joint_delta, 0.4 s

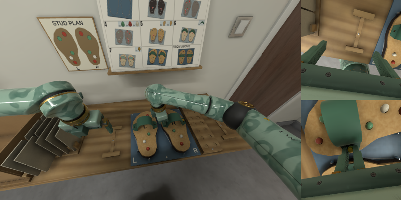R joints 82 13 -83 87 115 -133 22, 499 -71 50, 3 -25 -97, -99 -15 1, 12. L joints 109 59 -100 137 -128 101 56, 386 222 138, 14 1 -99, 15 -99 1, 110. Torso joints 275. Base. Head 0 43. Camera 176 0 508, 74 0 -68, 0 -100 0

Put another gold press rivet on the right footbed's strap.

R497501500501496502498511 L500500500500500500500501 B500500500 E499500
